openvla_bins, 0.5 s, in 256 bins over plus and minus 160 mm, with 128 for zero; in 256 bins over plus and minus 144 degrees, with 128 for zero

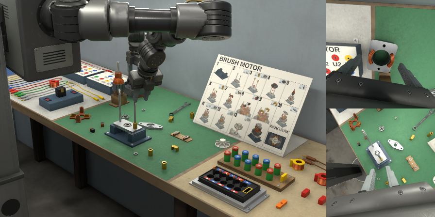R -80 -39 1604, -21 67 71, 90 -16 41, 30. L -124 -145 2127, -1 92 40, 58 33 -74, 104. Base. Camera 1678, 1 -92 -40

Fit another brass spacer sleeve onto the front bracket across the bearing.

151 213 112 128 140 133 69 128 128 128 128 128 128 242 128 128 128
